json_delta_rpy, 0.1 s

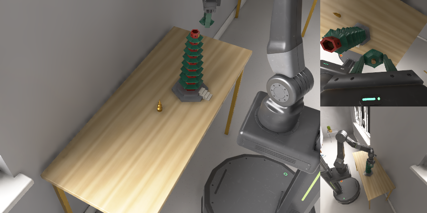R 465 -230 1020, 0 0 -100, 45 -89 0, 55. Base. Camera 59 966 1852, 31 -60 -74, -89 -47 0

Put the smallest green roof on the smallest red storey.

{"arm": {"position": {"x": 0.4, "y": 16.1, "z": 15.8}, "grip": 0.44}}
